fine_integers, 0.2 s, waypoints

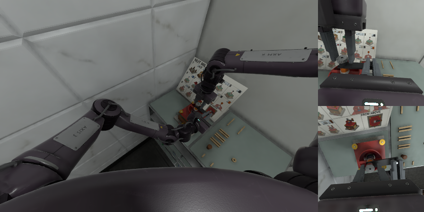R 499 -256 219, 0 0 -100, -86 -52 0, 36. L 435 -298 207, 56 -81 -17, -82 -57 0, 7. Base. Camera 129 -6 741, 57 -2 -82, -4 -100 0
49880,-25563,21880,27368,-15420,1,3593,43481,-29846,20707,18027,-9372,15124,665,0,0,0

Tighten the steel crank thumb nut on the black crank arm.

49911,-25556,21906,27378,-15423,9,0,43493,-29842,20705,18016,-9366,15136,0,-10,-3,0
